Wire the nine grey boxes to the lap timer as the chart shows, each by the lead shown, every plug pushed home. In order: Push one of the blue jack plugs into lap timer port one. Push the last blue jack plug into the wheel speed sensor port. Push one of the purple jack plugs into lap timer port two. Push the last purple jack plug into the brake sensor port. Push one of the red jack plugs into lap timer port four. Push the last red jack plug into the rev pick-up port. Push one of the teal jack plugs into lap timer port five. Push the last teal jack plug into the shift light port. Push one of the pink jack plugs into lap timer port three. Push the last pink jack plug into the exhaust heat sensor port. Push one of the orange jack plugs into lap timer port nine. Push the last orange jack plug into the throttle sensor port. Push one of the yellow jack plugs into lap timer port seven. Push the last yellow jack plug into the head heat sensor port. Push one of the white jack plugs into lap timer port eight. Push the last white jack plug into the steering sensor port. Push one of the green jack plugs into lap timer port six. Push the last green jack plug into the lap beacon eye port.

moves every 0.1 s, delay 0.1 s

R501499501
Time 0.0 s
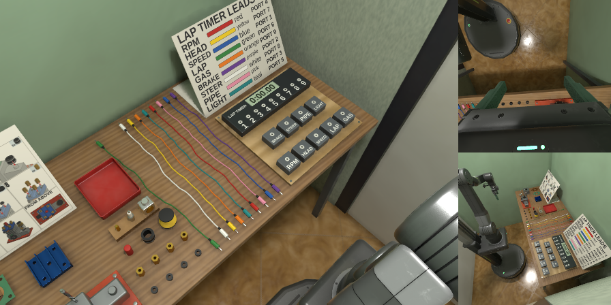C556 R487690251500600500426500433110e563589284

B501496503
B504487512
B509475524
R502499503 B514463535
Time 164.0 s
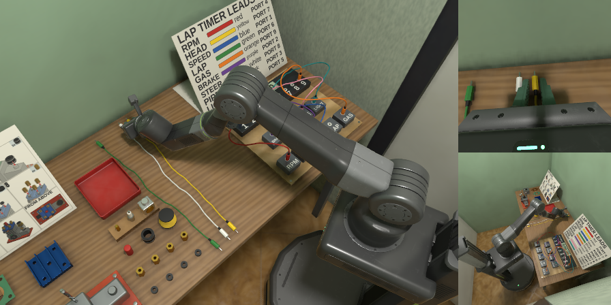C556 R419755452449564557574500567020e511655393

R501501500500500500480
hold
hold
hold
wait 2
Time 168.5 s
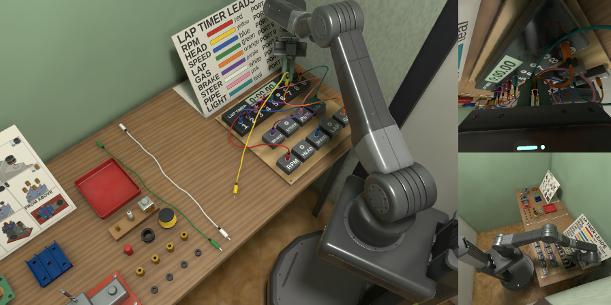C556 R555736484497575434600501495011e570645443

R500499498
hold
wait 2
R500501499
R500504499
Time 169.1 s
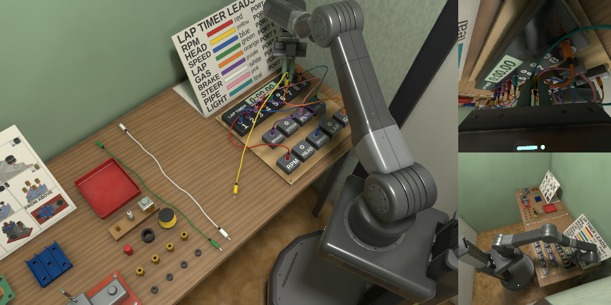C556 R555736484497575434600501495011e570645443

R500505499
R501505499
R501504499
R501504499
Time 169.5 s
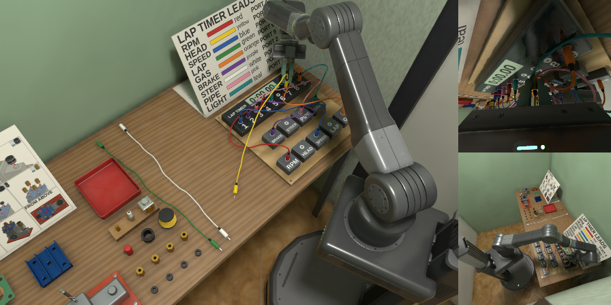C556 R555739484497575434600501495011e569647443

R500505499
R500505499
R500505498
R500506498
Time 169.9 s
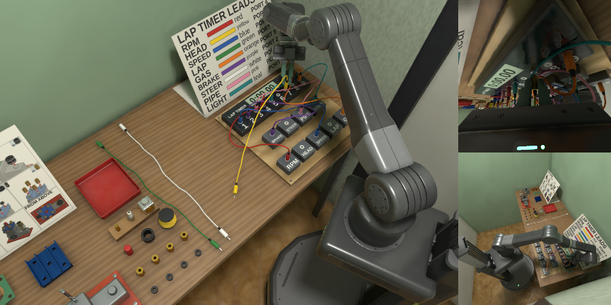C556 R555741484497575433600500496011e569648444

R500506498
R500507498
R500508498
R500508498
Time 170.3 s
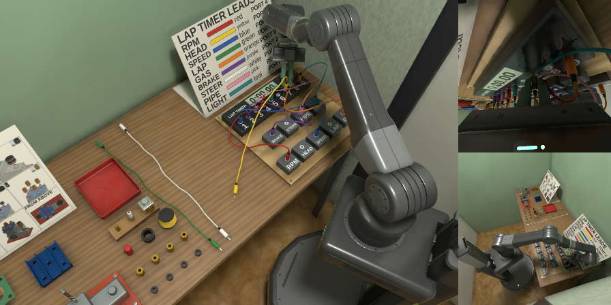C556 R555742484497574433600500496011e569649445

hold
R500504498
R500502498
hold
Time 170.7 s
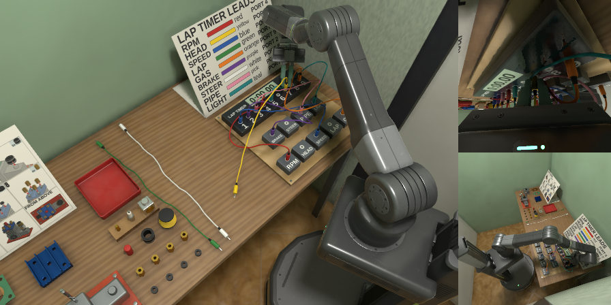C556 R555743484497574433600501496011e569650445

R500501498
hold
hold
R500499499
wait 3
R500499499500500500514
R500499499500500500509
hold
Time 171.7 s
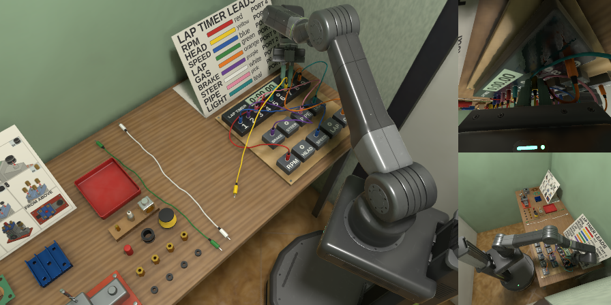C556 R555743484497574433600500496011e569650445

hold
hold
hold
R501499499
R501496501502500500500
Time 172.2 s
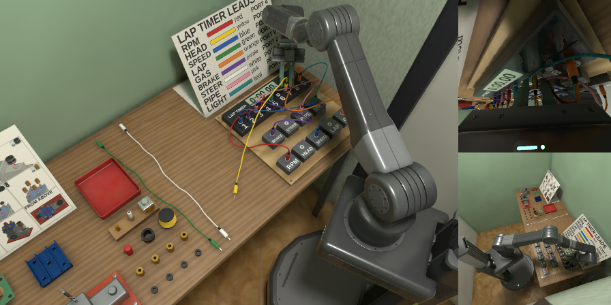C556 R555743484497575433600500496020e569650445

R501492505504500500500
R501486510506500500500
R501479513508500500500
R501469509508500500500
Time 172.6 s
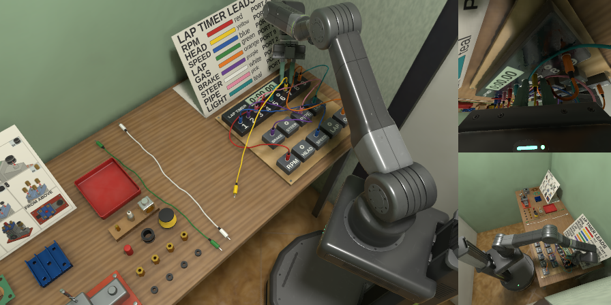C556 R555741486497577436600501496020e570647443

R501461503507501501500
R501451501507502502500
R501442501508504502500
R500438501509511500500
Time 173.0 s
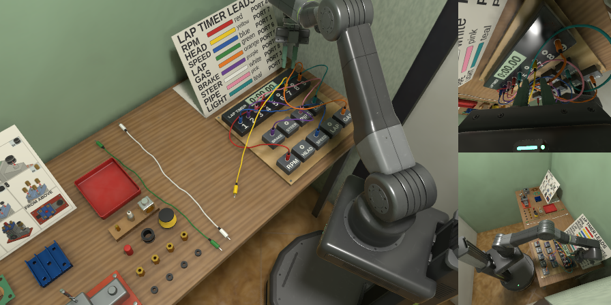C556 R555723490495585447600503494020e572634437

R499439499509518499500
R496441492508523498500
R492443483506526498500
R485453469501528498500
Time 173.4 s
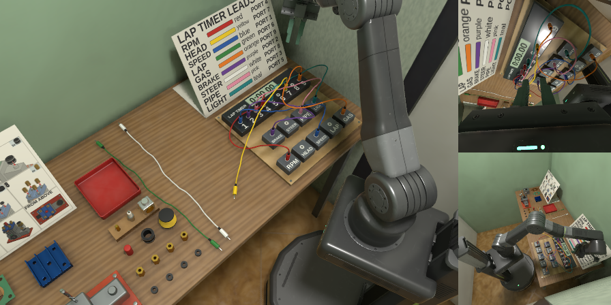C556 R555696489484591462595504470020e578615423

R481465457497529496500
R478479451493529495500
R477489448490528495500
R478496448488528494500
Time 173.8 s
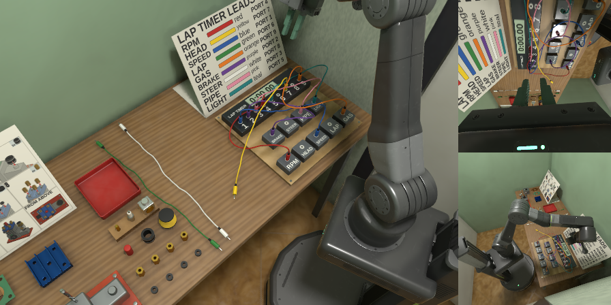C556 R547680472474591469573497432020e582600403

R478499448487529493500
R478501449487529492500
R478501451487528492500
R479500452487527492500
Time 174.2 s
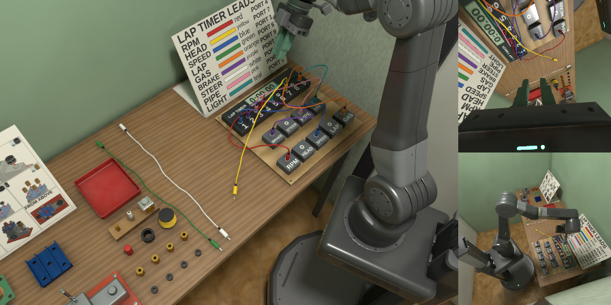C556 R537680449469588465535476409020e583593388

R479500452487527491500
R479500451486526491500
R479500451486525491500
R479501451486525490500
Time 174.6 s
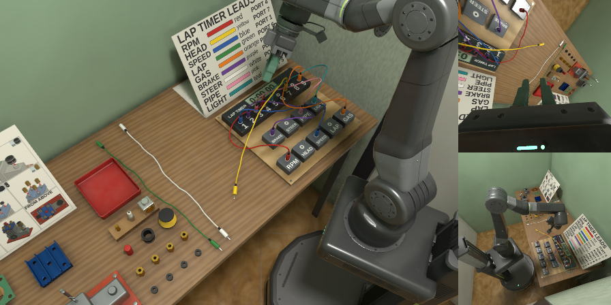C556 R527681428465585461492456411020e585589376

R479503450485524489500
R479508450484523487500
R478515451483522484500
R481526458483522482500
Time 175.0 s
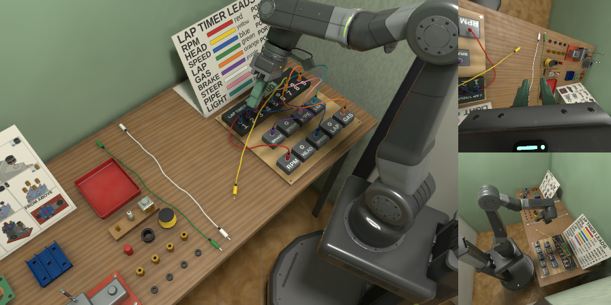C556 R518683406465582455453443433020e587587367

R485536466483522480500
R490543477483522478500
R494548486484522478500
R498551493485521477500
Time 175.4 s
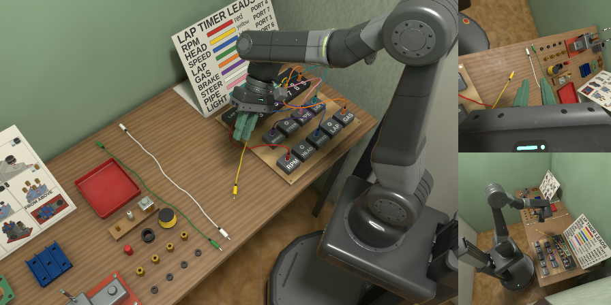C556 R511698390473579445419451469020e576590371

R500553497486521477500
R500557500488518479500
R501558500489513481500
R501553499491507486500
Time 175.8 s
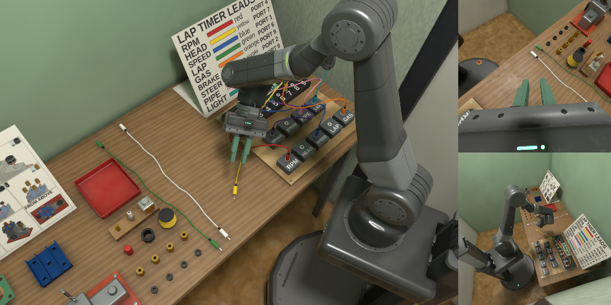C556 R510722389482574436402480505020e556601386

R501545499494502491500
R502534499496500494500
R501524500498500496500
R501513500
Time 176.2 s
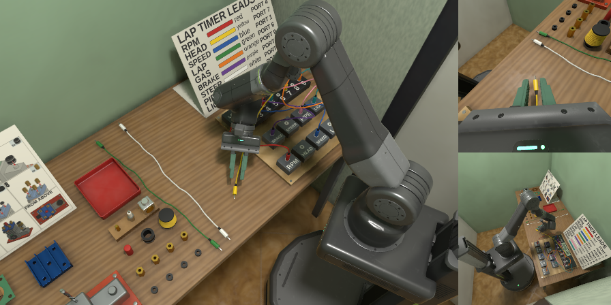C556 R510743388490569428401498513020e541617397

hold
hold
hold
R499507496500499500500
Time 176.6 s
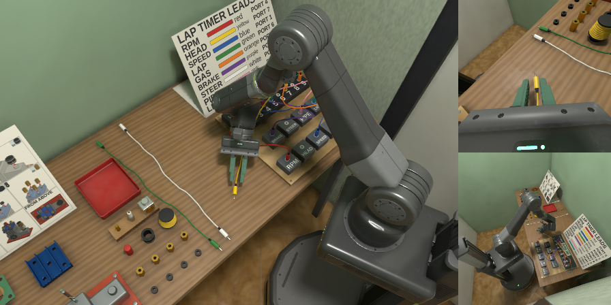C556 R510746389491569428401500513020e539620399

R498515493
R498517493500499500500
R499515494
R500511495
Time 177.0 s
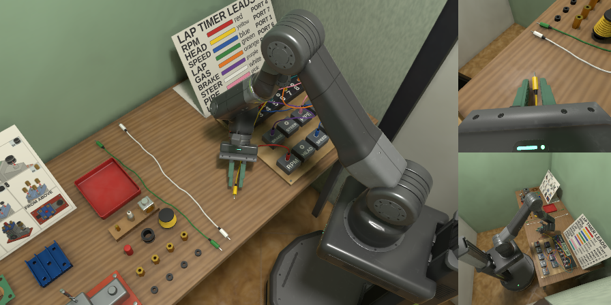C556 R509751387492569428401500511020e535624400

R500507496
hold
R501501499
hold
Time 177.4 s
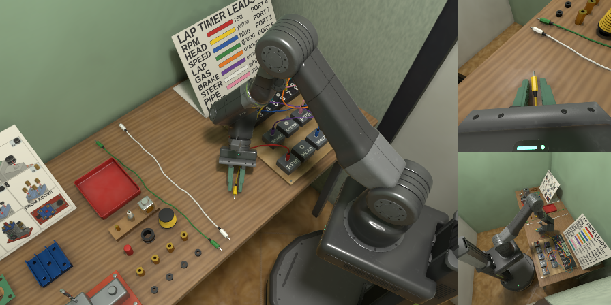C556 R509755385492569428401500511020e533627400

hold
R501501499500500500480
hold
hold
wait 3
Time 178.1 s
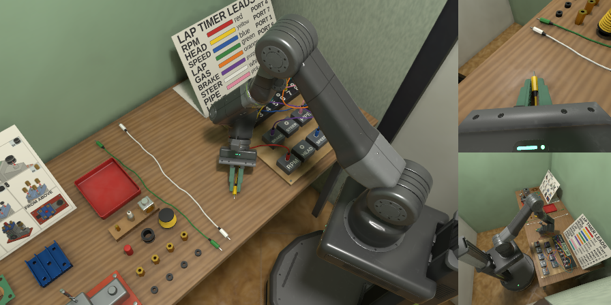C556 R509755385492568428401500511011e533627400

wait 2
R501490499501500501500
R501478499503499504500
R501464499505498510500
R501455499506496516500
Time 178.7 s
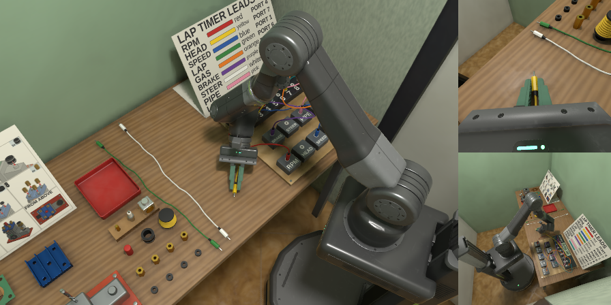C556 R509750385490570429401497511011e536622398

R502451501509493524500
R503452502511491529500
R507455504513490530500
R511459505515490530500
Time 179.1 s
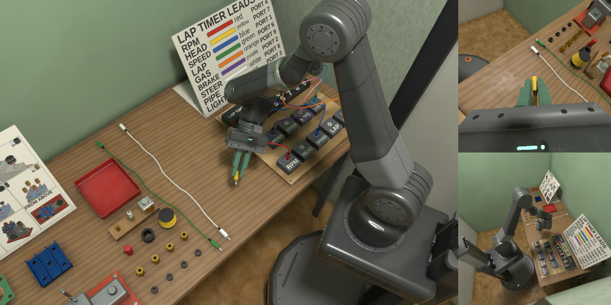C556 R510730386472572437407463498011e554604389

R516465508517492529500
R521469510519494527500
R524474512521496524500
R526479513522497522500
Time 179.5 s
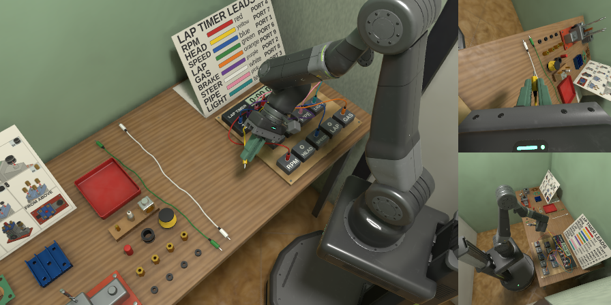C556 R515715389450569448430432477011e575592379

R527484514524497519500
R528488515525499516500
R529491515526500513500
R529493515527500510500
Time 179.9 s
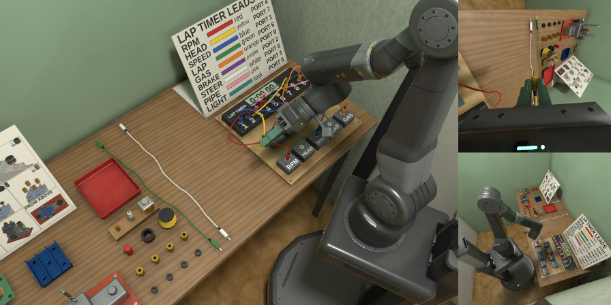C556 R528706396428564473457428445011e591586370

R529494516527501507500
R530495516528502505500
R531496516529503502500
R531497516529503499500
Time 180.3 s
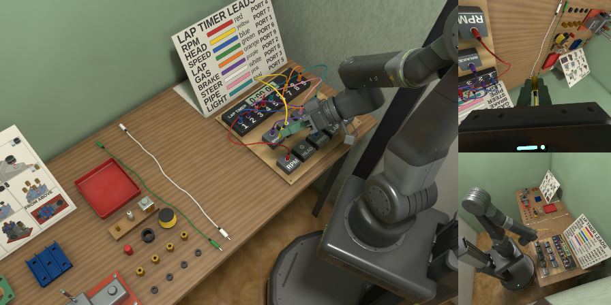C556 R542703403420560500464452420011e600585360

R531501518528503496500
R531506519525504493500
R530515520520503490500
R527525519515500488500
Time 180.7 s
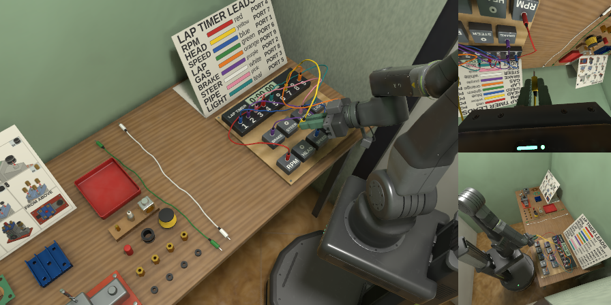C556 R556703411423557529458490410011e603584354

R518539517509495488500
R509550513504492488500
R502550509497492492500
R498544505491495496500
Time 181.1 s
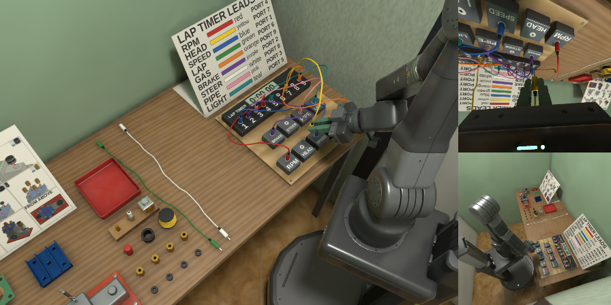C556 R565720419432565534464511407011e604589382

R497534502491497498500
R497523501494499499500
R498512500497500500500
hold
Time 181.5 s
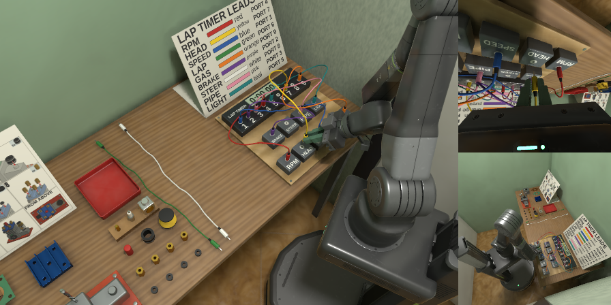C556 R564736421433571523469502405011e603599407

hold
hold
hold
R500500499
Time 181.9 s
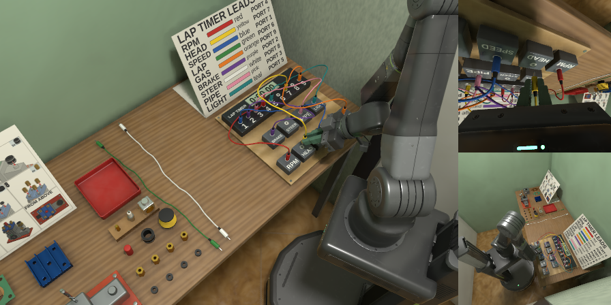C556 R563736421433571522469501405011e603600408

R500502499
R500505499
R500506500
R500505500
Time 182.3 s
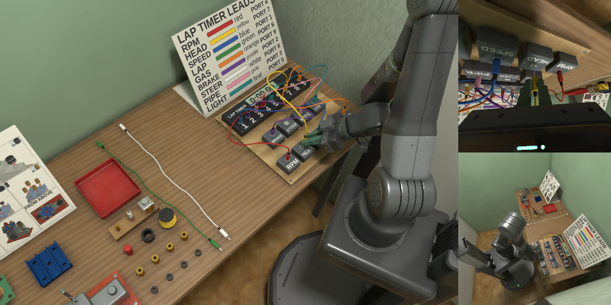C556 R564738421433571522469501405011e603602410

R500505499
R500505499
R500505499
R500505499
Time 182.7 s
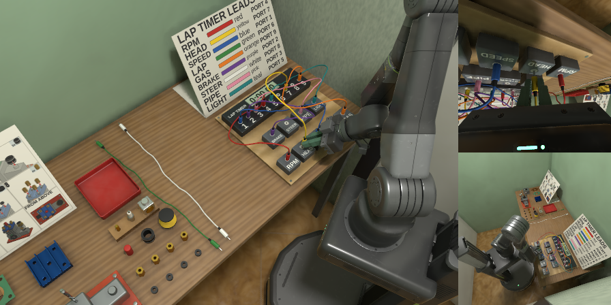C556 R564740421433571522469501405011e604604414

R500505499
R500506499
R500506499
R500507499499500499500
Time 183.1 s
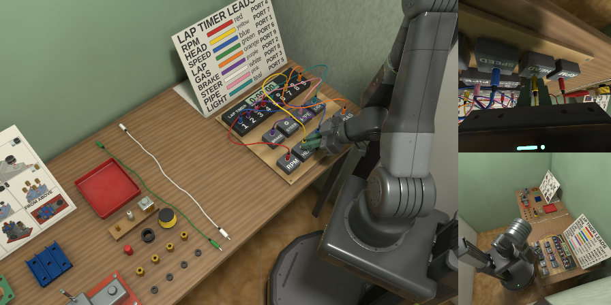C556 R564742421432570522470501405011e605607418

R500508499
R500507499
R500500499500500500500
hold
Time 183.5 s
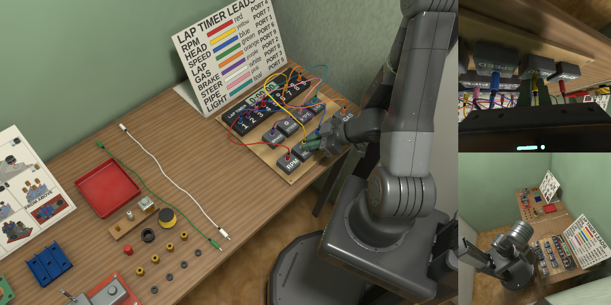C556 R564744421432570522470500405011e606609420

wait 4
R500500499500500500514
R500500499500500500509
hold
hold
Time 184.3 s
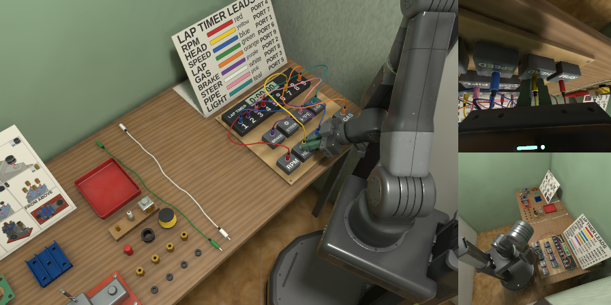C556 R564744421432570522470500405011e606609420

hold
R502496498500500498500
R506491497499500496500
R511485495498500494500
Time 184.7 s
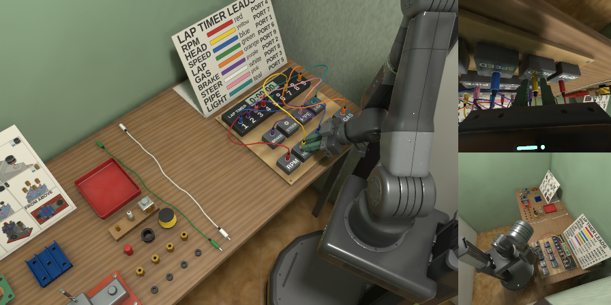C556 R564743421433571522470500405020e605608419

R514480495498500493500
R509471497504500495500
R502462500511500498500
R498451503518497499500
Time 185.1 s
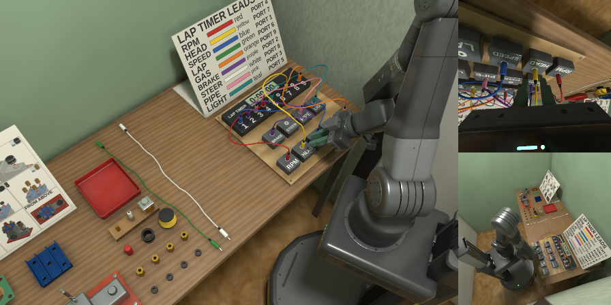C556 R569734419439576522470503405020e603595398

R497441504523493498500
R496436503526489496500
R493436503527485494500
R484440503525481492500
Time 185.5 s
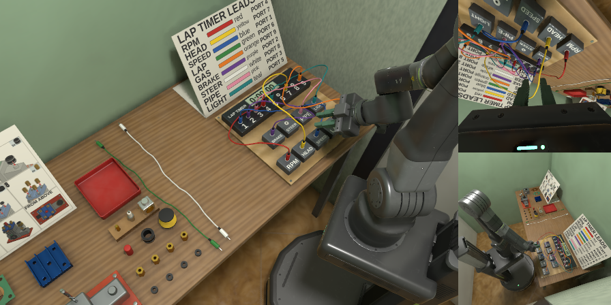C556 R568709421438568540480536409020e603584356

R474444501523477491500
R460456498519473489500
R448469495515470488500
R442483493512469486500
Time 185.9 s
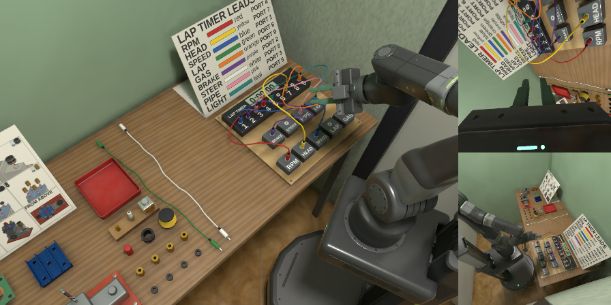C556 R557685421433562540517565426020e612587328

R440495491510471484500
R438501490510473484500
R437503489512474484500
R436504489515475485500
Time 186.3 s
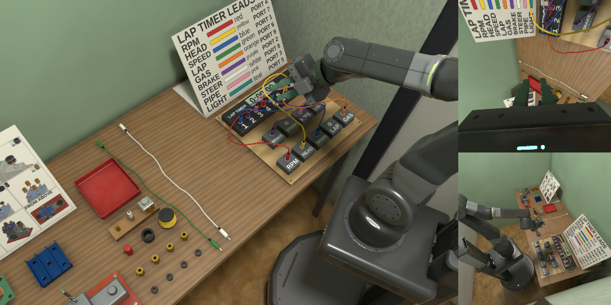C556 R531680417435573521560566456020e613585341

R436504489516477486500
R437504489517479488500
R437505489519481490500
R437505490520483491500
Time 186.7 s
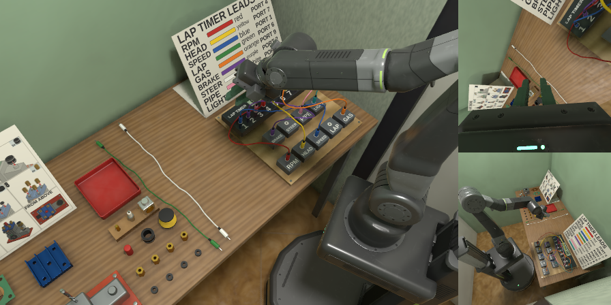C556 R502681412446582519583556498020e597584354

R437505490520484493500
R438509493519485495500
R439513497518487496500
R441520504517489496500
